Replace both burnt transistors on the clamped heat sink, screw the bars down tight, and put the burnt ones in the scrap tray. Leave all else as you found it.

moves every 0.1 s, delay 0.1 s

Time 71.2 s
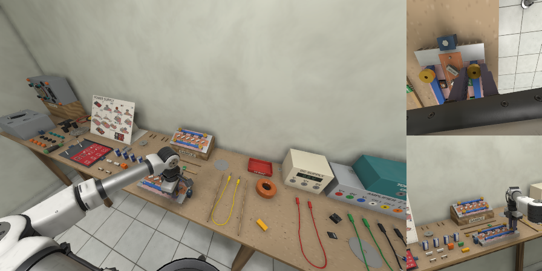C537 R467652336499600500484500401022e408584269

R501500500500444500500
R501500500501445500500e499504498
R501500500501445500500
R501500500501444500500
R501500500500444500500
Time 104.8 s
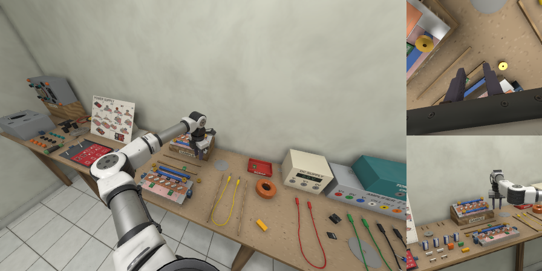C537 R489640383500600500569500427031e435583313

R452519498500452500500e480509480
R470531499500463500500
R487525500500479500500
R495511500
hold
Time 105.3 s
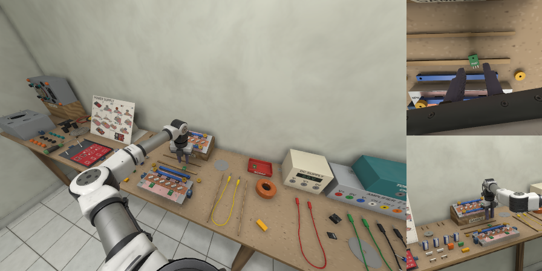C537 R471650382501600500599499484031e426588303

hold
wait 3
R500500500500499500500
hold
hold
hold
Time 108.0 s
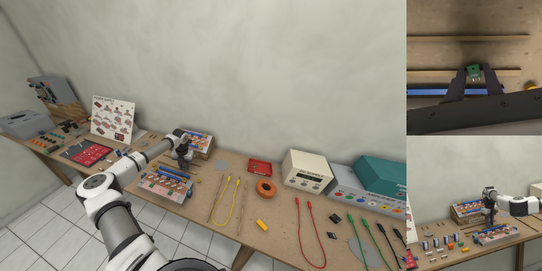C537 R471662382500600500599500485031e427594304

hold
hold
hold
R500490500
R500479500500502500500
R500467500500512500500
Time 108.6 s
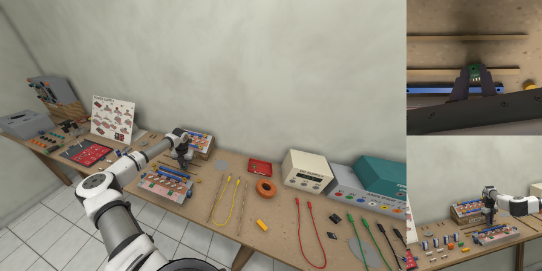C537 R471660382500600500599500484019e427594304

R499464498500525500500
R495468492500540501500
R490478484499551501500
R485487478499556500500e485497481
R483493476499557500500
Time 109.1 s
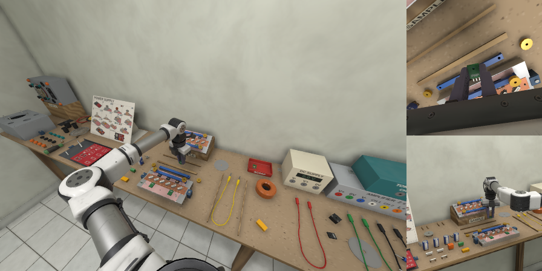C537 R468645378500600500572500430019e424585301

R483497475500557500500
R484499475500557500500
R483499474500557500500
R483500474499558500500
R483500475499558501500
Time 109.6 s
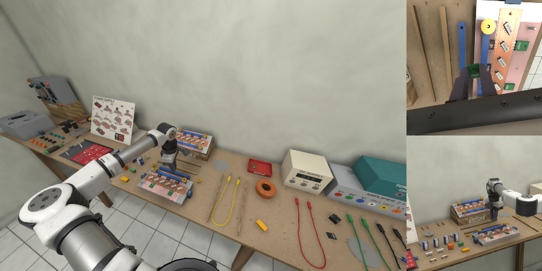C537 R460644365500600500480500402019e415586288

R483501475499558501500
R483502475500557500500e488503471
R483503474500557500500e489507471
R483505475500558500500
R484509477499557500500
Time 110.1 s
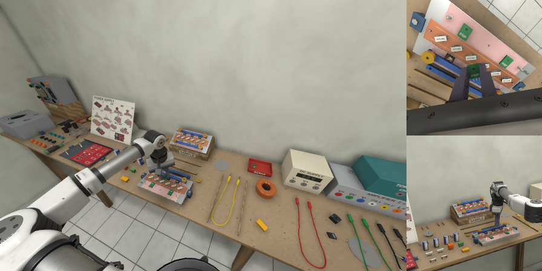C537 R451645352500600501406500465019e409586273

R489517483499553500500
R493522490500545501500
R497516495500528501500
R499506498500511500500
hold
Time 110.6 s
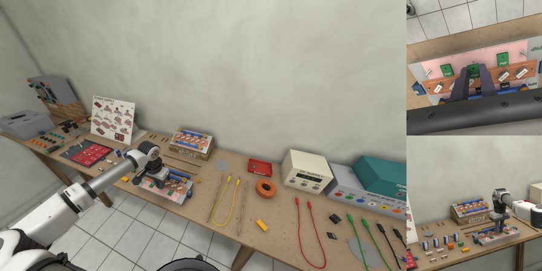C537 R447652345500600500407500537019e407589265

hold
R500508500500499500500
R499514500
R500515500500499500500
R500510500
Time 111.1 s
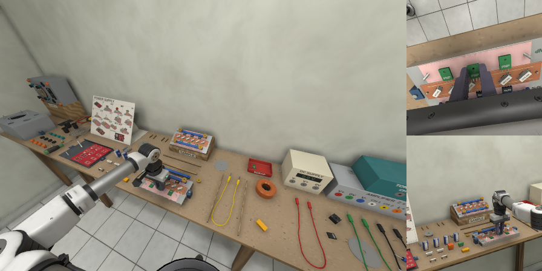C537 R447656345500600500407500536019e407591264

R500505500
hold
hold
R500501500500500500510
R500501500500500500509
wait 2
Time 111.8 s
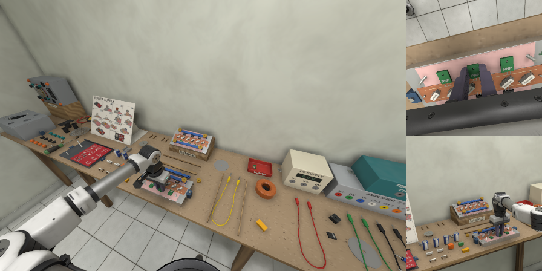C537 R447658345500600500407500536022e407592265

hold
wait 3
R500485500500494500497
R500470502500486500500
R504463512500470500500e502485512
R509470525500456500500e506490526
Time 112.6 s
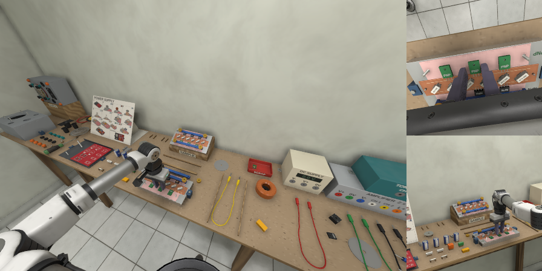C537 R447652346500600500404500528025e407589265

R513481536500449500500
R515490542500447500500
R516499544500447500500
R515503544500447500500
R513511538501450500500
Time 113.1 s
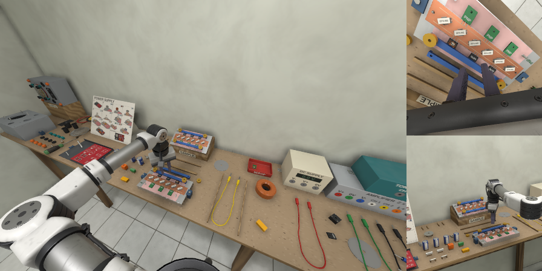C537 R453643363500600500416499446025e413585283

R510517530501455500500
R506514517501471500500
R502506507
hold
hold
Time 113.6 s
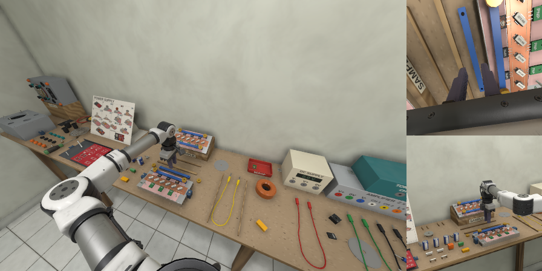C537 R457649376499600500463499407025e419587294

R500518499
R500534499
R500539499
R500529500
R500516500
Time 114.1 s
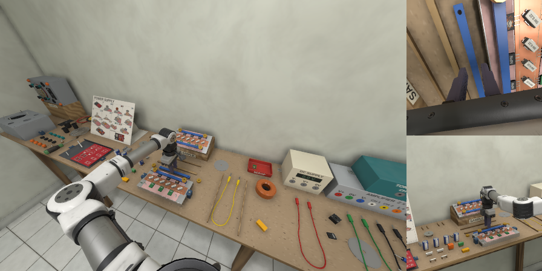C537 R457659375500600500463500407025e419592294

R500506500
hold
R500500500500500500475
hold
hold
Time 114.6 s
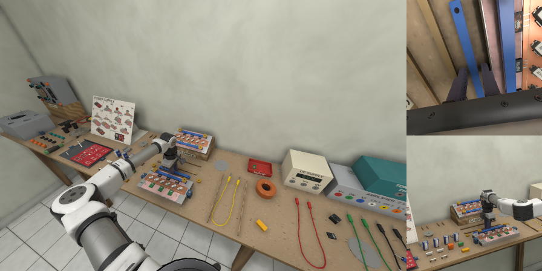C537 R457663375500600500463500407025e419594294

hold
hold
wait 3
R500492500e499501498
R500483500e499497499
R500469500e498485499
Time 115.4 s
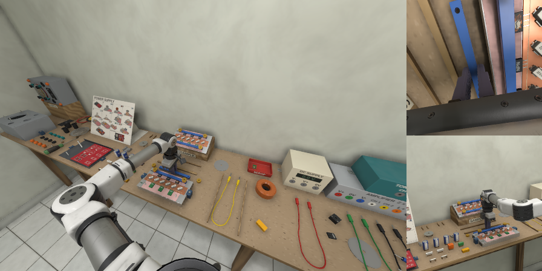C537 R457662375500600500463500407013e419595294

R499460497e497478498
R495460486e492481488
R491469473
R486481461
R485493455
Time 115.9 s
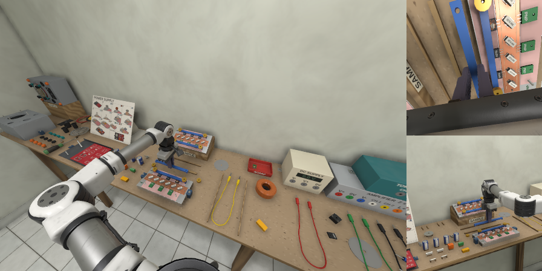C537 R455645370499600500463500407013e416586289

R483500452
R484505453
R487514461
R491521472
R495516485
